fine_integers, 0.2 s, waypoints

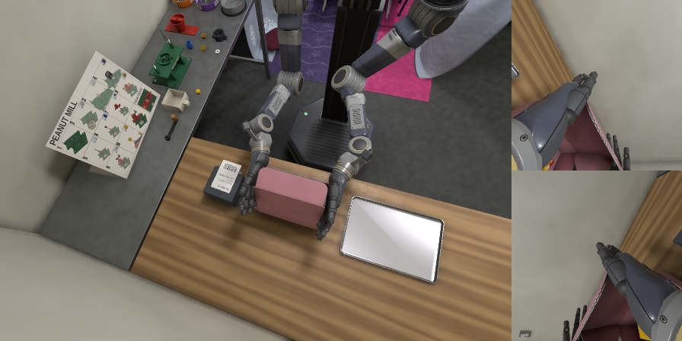R 690 -91 231, 56 82 16, 82 -50 -27, 30, tips 55 104 74, 26 143 97, 4 154 102, -18 142 101, -40 123 83. L 687 15 230, 54 -82 17, -83 -49 27, 30, tips 56 -104 74, 26 -143 96, 4 -154 102, -18 -145 97, -39 -123 83. Base. Camera 886 52 1008, -30 -25 -92, -33 93 -14
69001,-9106,23064,-15083,-5431,-15279,2957,5526,10382,7412,2636,14313,9724,435,15366,10202,-1760,14226,10098,-3973,12313,8301,68666,1476,23046,14965,-5577,15270,2985,5589,-10357,7426,2636,-14317,9638,408,-15367,10192,-1788,-14496,9727,-3915,-12306,8311,0,0,0

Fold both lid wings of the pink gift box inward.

67480,-8897,22325,-14929,-5348,-15311,3010,5524,10388,7405,2629,14317,9718,438,15363,10206,-1791,14558,9627,-4123,12352,8110,67240,1205,22357,14834,-5481,15310,2991,5550,-10320,7476,2629,-14319,9635,393,-15311,10235,-1771,-14436,9778,-4048,-12257,8298,2,-9,2
